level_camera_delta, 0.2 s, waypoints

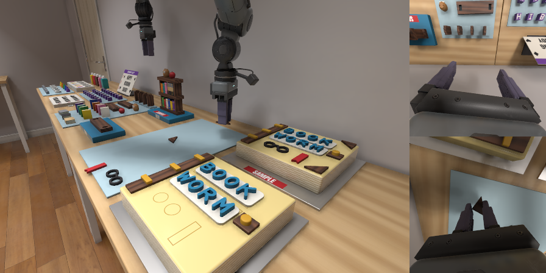R 63 210 647, 0 100 0, -44 0 -90, 25. L -307 20 1224, 0 100 0, -50 0 87, 94. Base. Camera 287, 0 39 92, 100 1 0

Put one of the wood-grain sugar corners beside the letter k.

R511489440500523500496 L500500500500500500500 B500500500
